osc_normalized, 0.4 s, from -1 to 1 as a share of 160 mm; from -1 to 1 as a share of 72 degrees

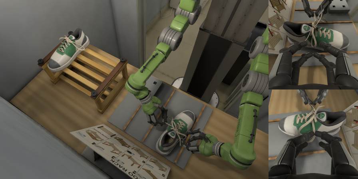R 540 -49 97, 8 66 -75, 99 -11 0, 0, tips 18 -4 144, 18 11 145, -18 24 146, -18 -25 147. L 558 102 98, -5 -70 -71, -100 7 0, 32, tips 18 24 147, 18 -24 146, -18 -8 147, -18 8 146. Base. Camera 880 50 1024, -39 -30 -87, -55 84 -4

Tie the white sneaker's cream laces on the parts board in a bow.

[0.000, 0.000, 0.000, 0.000, 0.000, 0.000, 0.56, 0.001, -0.165, 0.038, 0.000, 0.164, 0.051, 0.000, 0.090, 0.000, 0.000, -0.082, 0.000, 0.000, 0.000, 0.000, 0.000, 0.000, 0.000, 0.47, 0.000, 0.000, 0.000, 0.000, 0.000, 0.000, 0.000, 0.000, 0.000, 0.000, 0.000, 0.000, 0.000, 0.000, 0.000]
